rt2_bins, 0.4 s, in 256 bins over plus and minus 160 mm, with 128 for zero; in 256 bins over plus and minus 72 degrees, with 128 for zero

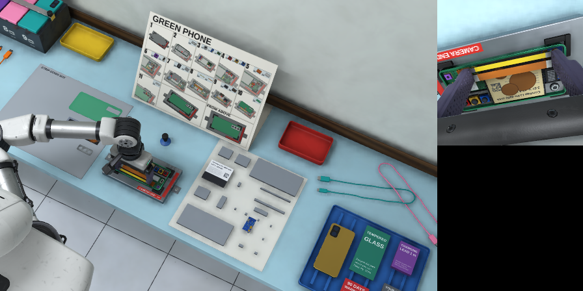R 623 -17 35, -1 0 -100, 0 100 0, 98. Base. Camera -31 -568 1627, 46 20 -86, 46 -89 4

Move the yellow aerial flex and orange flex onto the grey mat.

0 128 128 134 128 128 128 41 128 128 128
